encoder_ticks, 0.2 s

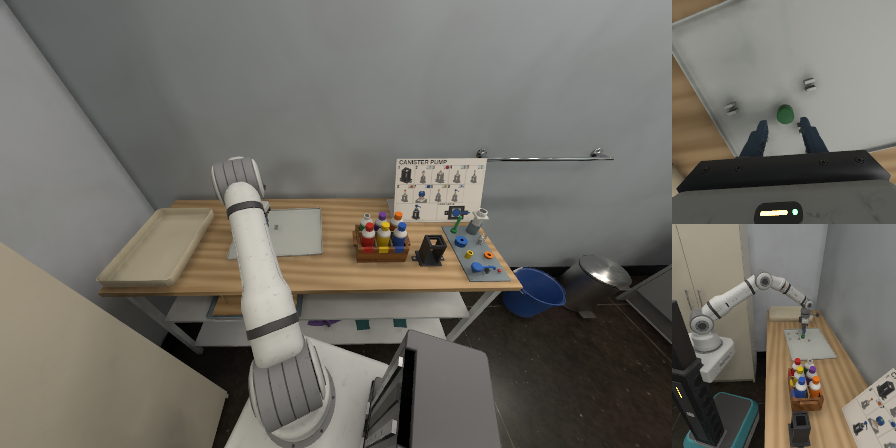R joints 50 56 70 0 54 30, 492 -517 67, 0 0 -100, -98 -18 0, 46. Torso joints 534. Base. Head -72 43. Camera -51 71 750, 22 -70 -68, -95 -31 0
2618,2683,2846,2046,2664,2387,46,534,0,0,2048,1228,2538

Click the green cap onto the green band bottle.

2620,2701,2848,2046,2644,2385,46,534,0,0,2048,1228,2538
